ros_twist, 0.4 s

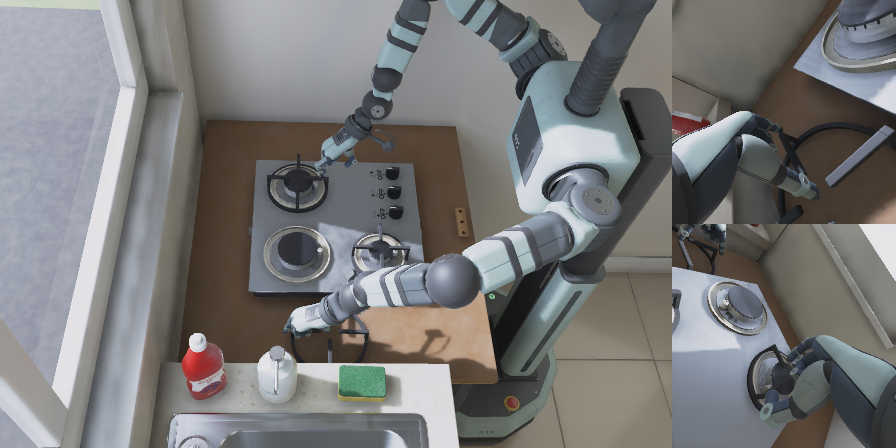R 499 -136 161, 0 1 -100, 94 35 0, 31, tips 13 10 91, 13 70 92, 5 36 62, -9 34 56. L 569 235 47, -1 1 -100, -100 2 1, 58, tips 13 8 104, 13 -87 105, 5 -37 62, -8 -34 56. Base. Camera 611 920 1429, -7 -58 -81, -100 3 6

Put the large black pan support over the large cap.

right_twist: {linear: {x: 0.000, y: 0.000, z: 0.000}, angular: {x: 0.00, y: 0.00, z: 0.00}}
right_gripper: {position: 0.031}
right_thumb: {thumb_x: 0.000, thumb_y: 0.000, thumb_z: 0.000}
right_index: {index_x: 0.000, index_y: 0.000, index_z: 0.000}
right_middle: {middle_x: 0.000, middle_y: 0.000, middle_z: 0.000}
right_ring: {ring_x: 0.000, ring_y: 0.000, ring_z: 0.000}
left_twist: {linear: {x: 0.000, y: 0.000, z: 0.000}, angular: {x: 0.00, y: 0.00, z: 0.00}}
left_gripper: {position: 0.047}
left_thumb: {thumb_x: 0.000, thumb_y: -0.018, thumb_z: 0.002}
left_index: {index_x: 0.000, index_y: 0.021, index_z: 0.002}
left_middle: {middle_x: 0.000, middle_y: 0.000, middle_z: 0.000}
left_ring: {ring_x: 0.000, ring_y: 0.000, ring_z: 0.000}
cmd_vel: {linear: {x: 0.000, y: 0.000}, angular: {z: 0.000}}
